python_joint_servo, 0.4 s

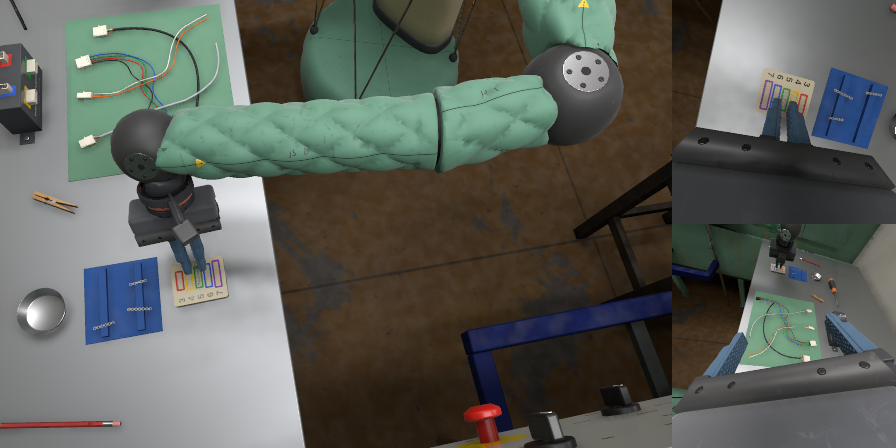R joints 35 32 -23 140 -126 79 -14, 623 -66 240, 56 69 -46, 82 -39 41, 110. L joints 83 45 -90 88 58 -90 -76, 921 373 38, 23 39 -89, 86 -50 1, 10. Torso joints 562. Camera 947 646 779, -28 -22 -94, -71 70 5
right.servo_j([0.608, 0.562, -0.406, 2.443, -2.192, 1.378, -0.242])
right.gripper.move(0.110)
left.servo_j([1.442, 0.793, -1.565, 1.534, 1.017, -1.576, -1.328])
left.gripper.move(0.010)
torso.move(0.562)

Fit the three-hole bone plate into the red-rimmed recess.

right.servo_j([0.608, 0.562, -0.406, 2.442, -2.192, 1.378, -0.242])
left.servo_j([1.450, 0.858, -1.578, 1.683, 0.936, -1.478, -1.463])
left.gripper.move(0.014)
